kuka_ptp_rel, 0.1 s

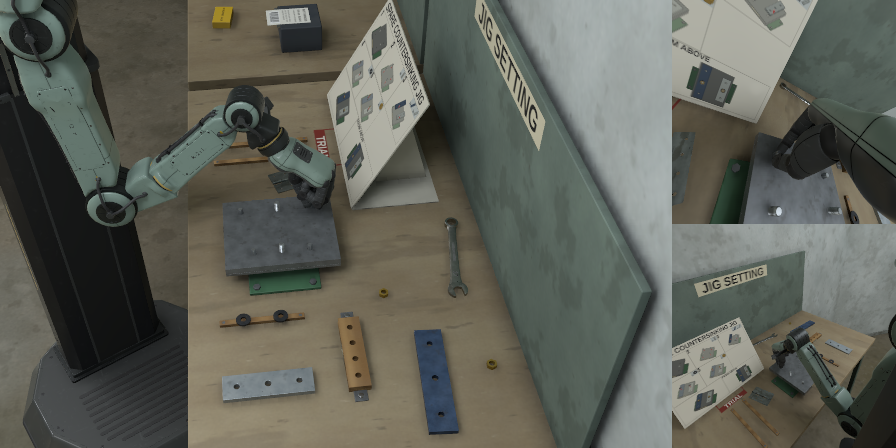R joints -59 2 131 -10 -97 12, 326 377 70, 0 0 -100, 74 67 0, 0, tips 21 45 148, 22 67 150, 8 54 76, -14 52 68. Torso joints 630. Base. Camera 1370 -306 1223, -58 41 -70, 58 81 0

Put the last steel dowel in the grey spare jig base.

PTP_REL {A1 0.02, A2 -0.07, A3 -0.07, A4 0.02, A5 0.13, A6 0.01}
SET_thumb({thumb_x -0.3, thumb_y -0.9, thumb_z 0.2})
SET_index({index_x 0.0, index_y 1.2, index_z 0.0})
SET_middle({middle_x 0.0, middle_y 0.0, middle_z 1.1})
SET_ring({ring_x 0.0, ring_y -1.1, ring_z 1.0})
